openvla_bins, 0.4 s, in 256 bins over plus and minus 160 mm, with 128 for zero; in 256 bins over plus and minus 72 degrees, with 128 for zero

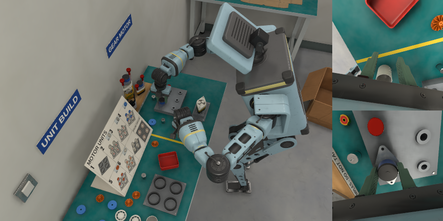R -24 -63 1739, 5 61 79, 94 24 -24, 41. L 87 149 1512, 4 61 79, -66 -58 48, 40. Base. Camera 1395, -4 -61 -79

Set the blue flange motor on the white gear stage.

128 123 121 128 128 128 79 128 128 128 128 128 128 93 128 128 128
